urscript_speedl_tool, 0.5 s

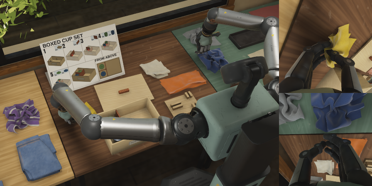R 433 1448 1492, -6 99 12, 43 14 -89, 0, tips 0 -7 145, 23 3 146, 0 7 148, -23 2 146. L -257 1518 1036, 16 95 26, 54 -31 78, 0, tips 0 12 144, 23 5 144, 0 -6 148, -23 -2 145. Base. Camera 1554, 4 78 62, 100 -5 0

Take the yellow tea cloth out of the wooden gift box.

speedl(in_tool([0.000, 0.000, 0.000, 0.00, 0.00, 0.00]), a=5) # right
rq_move(255) # right
set_thumb([0.000, 0.000, 0.000]) # right
set_index([0.000, 0.000, 0.000]) # right
set_middle([0.000, 0.000, 0.000]) # right
set_ring([0.000, 0.000, 0.000]) # right
speedl(in_tool([0.000, -0.030, 0.000, 0.00, 0.00, 0.00]), a=5) # left
rq_move(255) # left
set_thumb([0.000, 0.000, 0.000]) # left
set_index([0.000, 0.000, 0.000]) # left
set_middle([0.000, 0.000, 0.000]) # left
set_ring([0.000, 0.000, 0.000]) # left
set_base([0.000, 0.000, 0.000])
